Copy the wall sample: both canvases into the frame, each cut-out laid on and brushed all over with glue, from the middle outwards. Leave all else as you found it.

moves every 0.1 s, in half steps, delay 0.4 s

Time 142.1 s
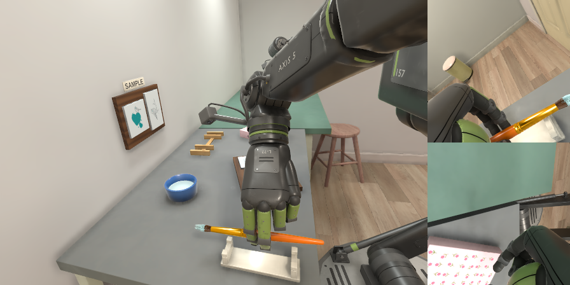C522 R551554471440558445571570497008t515530625i516563625m507544575r490540566l478539559e635504507 L510567320501600499525500597008t515466625i523443626m506442625r490457556l478458551e542487282

L502522499501502504500
L502514499e500520493
L501506497e502520489
L501502497
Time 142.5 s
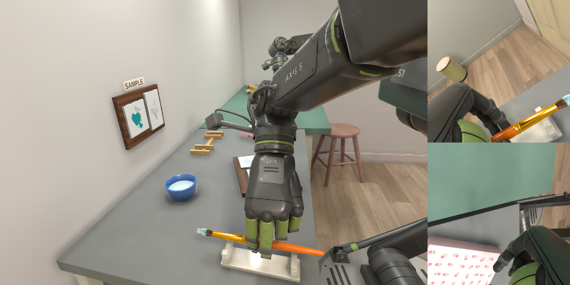C522 R551554471440558445571570498008t515530625i516563625m507544575r490540566l478539559e635504507 L510572320496600501527500596008t515466625i523443626m506442625r490457556l478458551e542489281

hold
hold
hold
Lt501491498i499505498m500503499
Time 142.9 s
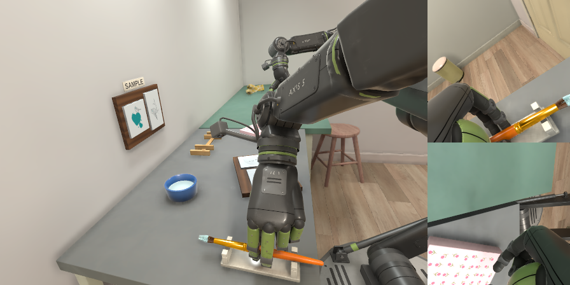C522 R551554471440558445571570497008t515530625i516563625m507544575r490540566l478539559e635504507 L510575320495600502528500596008t515466625i523443626m506442625r490457556l478458551e542493280

Lt501500500i500501500m500501500
Lt500502500i500498500m500498500
Lt500504500i500496500m500496500
Lt500508499i500491499m500490499r500501502l500501501
